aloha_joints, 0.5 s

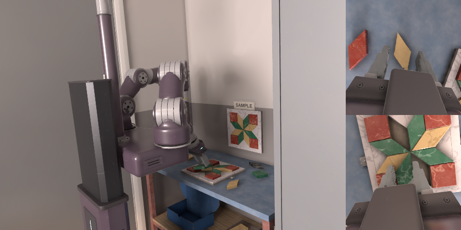R joints -43 35 39 101 49 -26 -7, 397 23 60, 48 0 -88, 0 -100 0, 37. L joints 7 40 35 99 1 -25 0, 491 245 47, 49 7 -87, 14 -99 0, 56. Torso joints 759. Base. Camera -479 -927 527, 59 79 -16, 79 -61 -8
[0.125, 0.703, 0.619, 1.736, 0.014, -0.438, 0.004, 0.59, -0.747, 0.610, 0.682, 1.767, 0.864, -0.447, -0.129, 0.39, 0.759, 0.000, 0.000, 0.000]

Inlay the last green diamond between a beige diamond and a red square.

[0.123, 0.726, 0.615, 1.713, 0.016, -0.434, 0.004, 0.59, -0.746, 0.618, 0.690, 1.758, 0.851, -0.451, -0.118, 0.00, 0.759, 0.000, 0.000, 0.000]
